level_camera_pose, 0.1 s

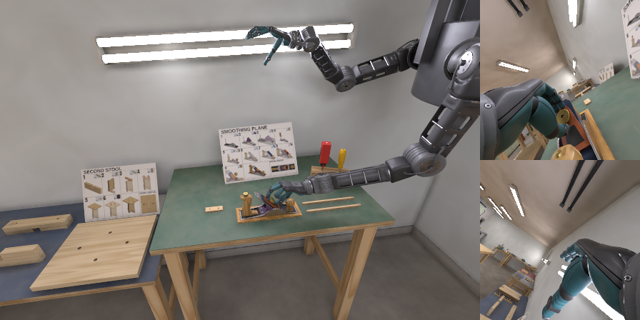R 69 29 974, -81 57 -11, -57 -82 -8, 96, tips 15 -12 123, 21 106 124, 4 106 125, -13 107 122. L 112 603 750, -70 71 -8, 70 71 9, 33, tips 16 -23 124, 24 -71 126, 6 -71 125, -10 -40 66. Base. Camera 680, -3 47 88, 100 5 0
R517507493419557489443418492096t500500500i500500500m500500500r500500500 L528651438430571492570571509033t500500500i500500500m500500500r500500500 B500500500

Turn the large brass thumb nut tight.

L528651438429570492570571509032t500499500
